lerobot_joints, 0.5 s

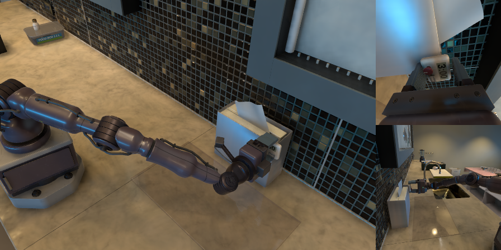R joints -31 90 27 31 78 57 -35, 418 541 176, -17 99 0, -3 0 100, 57. Camera 798 9 772, -63 43 -64, 57 82 0
{"j1.pos": -31.5, "j2.pos": 89.6, "j3.pos": 27.4, "j4.pos": 31.5, "j5.pos": 78.1, "j6.pos": 57.3, "j7.pos": -34.9, "grip.pos": 61}

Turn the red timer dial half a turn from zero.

{"j1.pos": -31.6, "j2.pos": 87.8, "j3.pos": 26.3, "j4.pos": 33.3, "j5.pos": 77.3, "j6.pos": 55.2, "j7.pos": -33.9, "grip.pos": 61}
